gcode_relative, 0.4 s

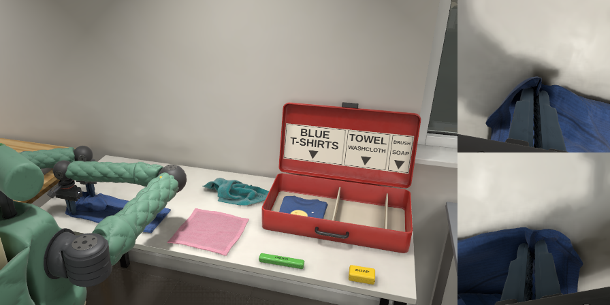R 579 229 16, 0 0 -100, 0 100 0, 5. L 729 227 17, 0 -4 -100, 0 -100 4, 4. Base. Camera -817 -1023 1146, 85 30 -44, 32 -95 -3

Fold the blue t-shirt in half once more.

T1 G91 G1 X0.3 Y-1.3 Z5.7 A0.0 B0.0 C0.0 S4.5
T2 G91 G1 X0.2 Y-1.2 Z6.0 A0.3 B0.1 C0.0 S4.8
